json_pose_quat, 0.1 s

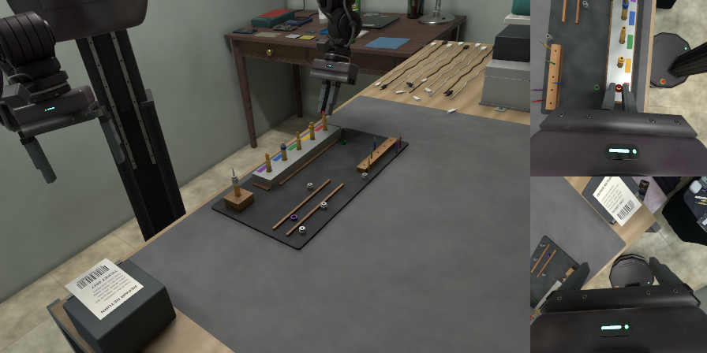R 460 -53 220, 16 7 -99, -16 -98 -10, 110. L 229 492 90, 25 -42 -87, -86 -51 0, 11. Base. Camera 1133 91 539, -82 20 -54, 31 94 -13
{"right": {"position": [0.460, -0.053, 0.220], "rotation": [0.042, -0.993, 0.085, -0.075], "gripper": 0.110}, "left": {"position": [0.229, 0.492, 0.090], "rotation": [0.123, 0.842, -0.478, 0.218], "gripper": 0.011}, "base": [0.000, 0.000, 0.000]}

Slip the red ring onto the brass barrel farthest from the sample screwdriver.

{"right": {"position": [0.460, -0.053, 0.221]}, "left": {"position": [0.232, 0.486, 0.087], "rotation": [0.093, 0.853, -0.485, 0.166], "gripper": 0.000}}
